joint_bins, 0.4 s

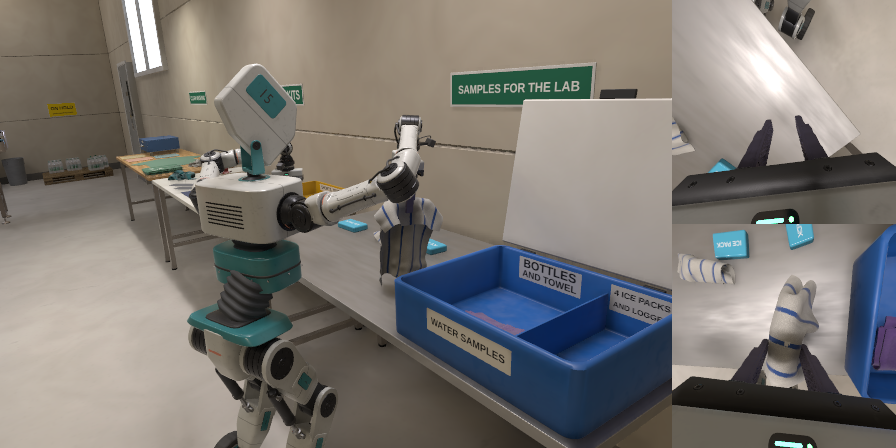R joints 0 109 29 106 -56 100 61, 352 -379 294, 10 17 -98, -53 -83 -20, 57. L joints 111 47 -99 90 -76 96 -102, 493 266 182, 0 0 -100, -57 82 0, 42. Torso joints 300. Base. Camera -962 -1156 687, 75 60 -28, 61 -79 -7

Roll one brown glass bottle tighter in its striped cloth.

111 131 129 153 128 104 112 93 128 128 128 128 128 128 128 84 128 128 128 128
